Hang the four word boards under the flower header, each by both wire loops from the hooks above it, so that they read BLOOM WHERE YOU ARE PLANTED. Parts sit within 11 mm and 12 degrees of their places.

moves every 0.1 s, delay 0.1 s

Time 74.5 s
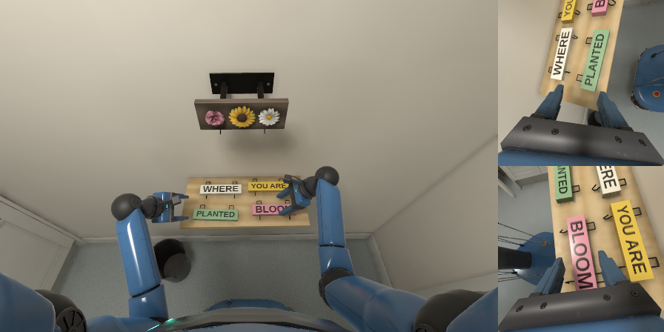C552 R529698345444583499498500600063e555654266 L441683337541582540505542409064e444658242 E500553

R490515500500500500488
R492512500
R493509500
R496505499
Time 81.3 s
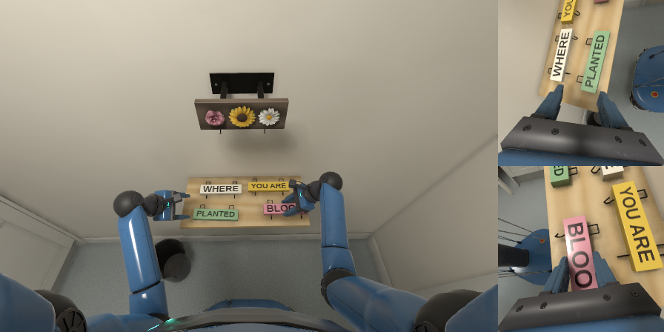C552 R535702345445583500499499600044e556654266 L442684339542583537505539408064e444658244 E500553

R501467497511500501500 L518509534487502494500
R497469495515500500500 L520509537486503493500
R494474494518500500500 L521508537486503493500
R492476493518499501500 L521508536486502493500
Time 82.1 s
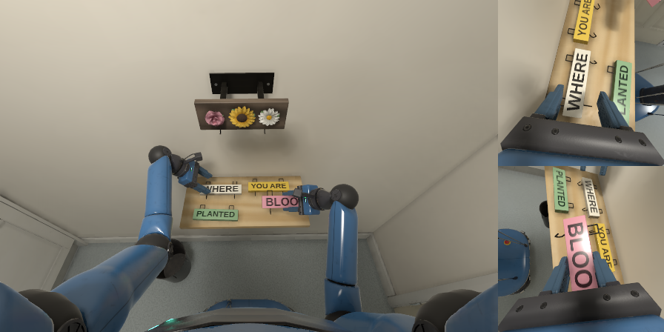C552 R532679341444574537499455589044e553658244 L458691367559581502501501400064e437646286 E500553

R488473495519500501500 L501500502
R487471496518500501500
R485470498518500500500 L499499499500500500500
R482469500518500500500
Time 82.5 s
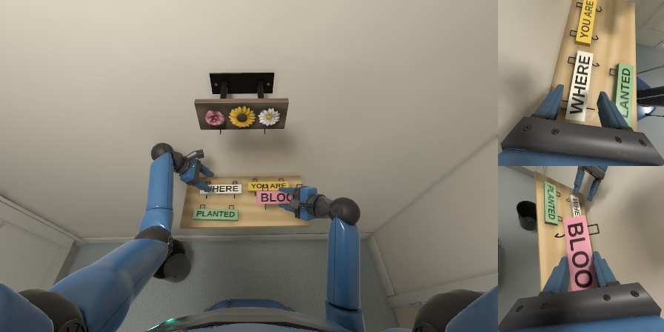C552 R526667339444561556499432573044e551658233 L459692369560580501502500400064e437644290 E500553

R480468502518500501500
R478466503519499501500
R477465504519499501500 L500500500
R475463505518500501500
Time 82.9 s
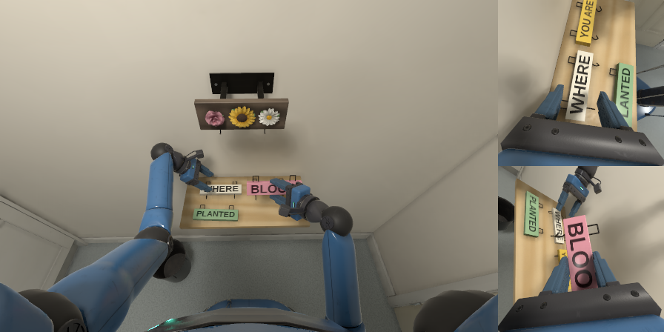C552 R517652340443543570499414551044e553656225 L459692369560580501502500400064e437644290 E500553

R473462505518500501500
R472462506519500501500
R473462506519500501500
R473462505518500500500
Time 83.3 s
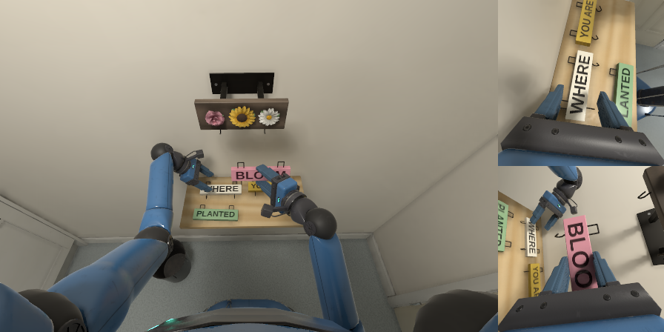C552 R505636343443521580500403526044e556656225 L459692369560580501502500400064e437644290 E500553

R474463504517500500500
R479470503514499501500
R485479502510499501500
R493489501505500500500
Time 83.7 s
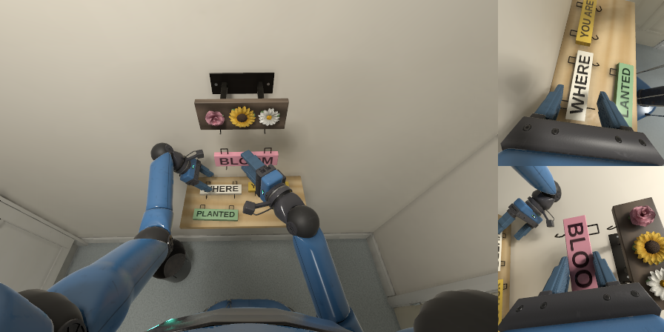C552 R495622345443502582500400503044e557657231 L459692369560580501502500400064e437644290 E500553

R498497500
hold
hold
hold
R500493502501500500500
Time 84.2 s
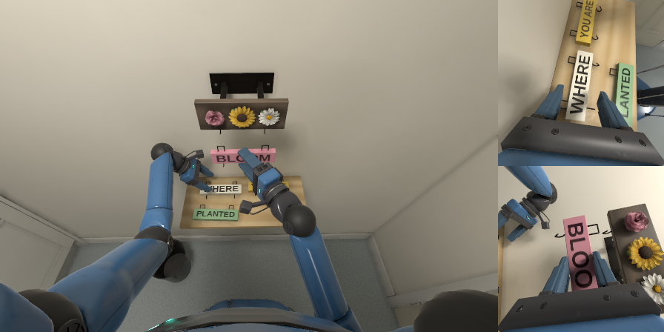C552 R494620345443500582500400500044e556657232 L459692369560580501502500400064e437644290 E500553

R500486504
R500483506
R500485507
R500490509
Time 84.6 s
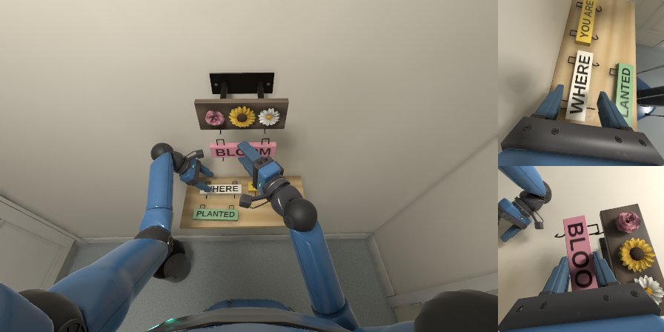C552 R494614347443499582500400499044e555658236 L459692369560580501502500400064e437644290 E500553

R500495510
R500499509
R500501508
R500503506
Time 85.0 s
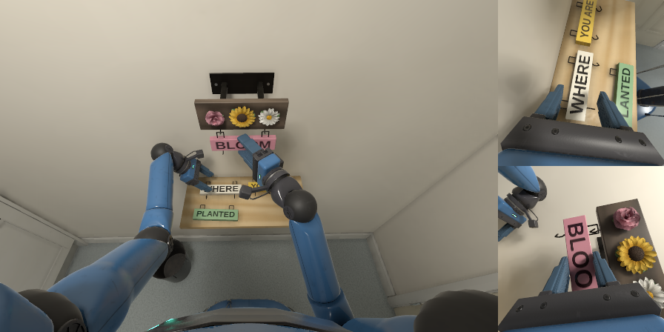C552 R494613351443500582500400499044e552658241 L459692369560580501502500400064e437644290 E500553

R500505505
R500505503
R500505502
R500504500
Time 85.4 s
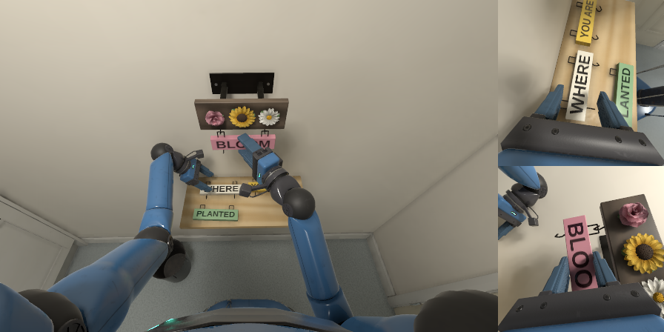C552 R494615353443500582500400499044e552658242 L459692369560580501502500400064e437644290 E500553

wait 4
R500500500500500500520
hold
hold
hold
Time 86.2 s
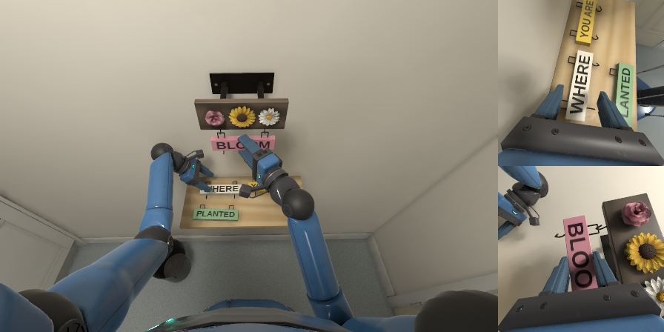C552 R494616353443499582500400499044e552658242 L459692369560580501502500400064e437644290 E500553

hold
hold
R501499494
R503499484
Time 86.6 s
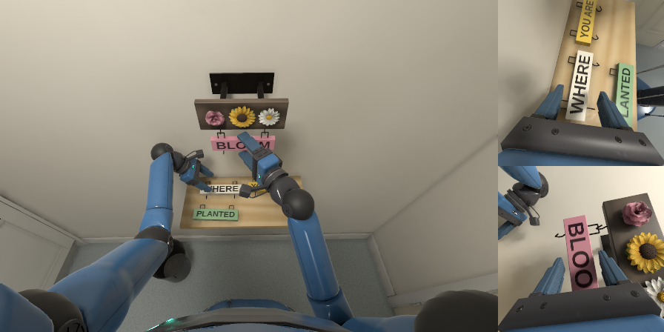C552 R494616353443500582500400499064e552658242 L459692369560580501502500400064e437644290 E500553

R508506477498500500500
R517517476495501500500
R525529481493502500500
R530538489490502500500
